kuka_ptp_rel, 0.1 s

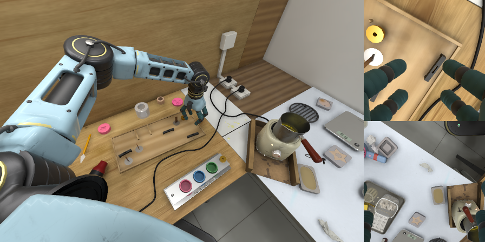R joints 36 136 -10 110 138 -104 -83, 271 -411 470, 0 0 -100, 0 100 0, 112, tips 19 -66 131, 19 66 131, -19 66 131, -19 -66 131. L joints 97 32 -117 82 -80 68 -53, 532 173 109, -1 -1 -100, -16 -99 1, 36, tips 18 26 131, 19 -26 131, -19 -26 131, -19 26 131. Torso joints 684. Base. Head 26 51. Camera 121 32 628, 56 27 -78, 44 -90 0

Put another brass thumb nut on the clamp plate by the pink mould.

L: PTP_REL {A1 -0.72, A2 0.16, A3 -0.21, A4 -1.75, A5 0.19, A6 -0.42, A7 4.71}
L: GRIP(35.8)
